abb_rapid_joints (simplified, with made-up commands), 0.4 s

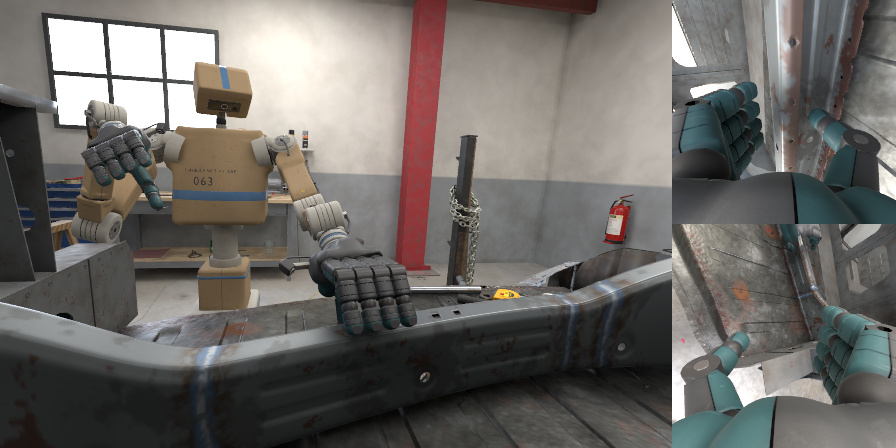R joints 40 16 133 44 -110 45, 533 -82 1161, 61 51 -61, 76 -16 63, 103, tips 0 -66 180, 43 63 183, 14 63 183, -14 63 183, -43 63 183. L joints 50 21 52 4 -42 18, 885 373 972, 85 17 -50, -49 -10 -86, 72, tips 0 51 180, 43 -47 183, 14 -47 183, -14 -47 183, -43 -47 183. Torso joints 522. Camera 1314 246 1217, -97 16 -18, 15 99 4
T_ROB_R: MoveAbsJ [39.6,16.1,132.7,43.7,-110.0,44.7], v10, fine, tool0;
T_ROB_R: g_MoveTo 103.5;
T_ROB_R: Set_thumb [0.0,-66.5,180.3];
T_ROB_R: Set_index [42.7,62.8,183.4];
T_ROB_R: Set_middle [14.2,62.8,183.4];
T_ROB_R: Set_ring [-14.2,62.8,183.4];
T_ROB_R: Set_little [-42.7,62.8,183.4];
T_ROB_L: MoveAbsJ [49.6,21.0,52.0,3.9,-42.4,18.4], v10, fine, tool0;
T_ROB_L: g_MoveTo 72.1;
T_ROB_L: Set_thumb [0.0,51.2,180.1];
T_ROB_L: Set_index [42.7,-46.7,183.3];
T_ROB_L: Set_middle [14.2,-46.7,183.3];
T_ROB_L: Set_ring [-14.2,-46.7,183.3];
T_ROB_L: Set_little [-42.7,-46.7,183.3];
Set_torso [522.3];

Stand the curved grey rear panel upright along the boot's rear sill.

T_ROB_R: MoveAbsJ [39.6,16.2,132.8,43.8,-110.0,44.7], v10, fine, tool0;
T_ROB_R: g_MoveTo 103.3;
T_ROB_R: Set_thumb [0.0,-65.6,180.6];
T_ROB_R: Set_index [42.7,63.4,183.4];
T_ROB_R: Set_middle [14.2,63.4,183.4];
T_ROB_R: Set_ring [-14.2,63.4,183.4];
T_ROB_R: Set_little [-42.7,63.4,183.4];
T_ROB_L: MoveAbsJ [53.9,20.8,41.3,4.3,-36.2,17.5], v150, fine, tool0;
T_ROB_L: g_MoveTo 57.8;
T_ROB_L: Set_thumb [0.0,43.8,180.1];
T_ROB_L: Set_index [42.7,-39.0,183.3];
T_ROB_L: Set_middle [14.2,-39.0,183.3];
T_ROB_L: Set_ring [-14.2,-39.0,183.3];
T_ROB_L: Set_little [-42.7,-39.0,183.3];
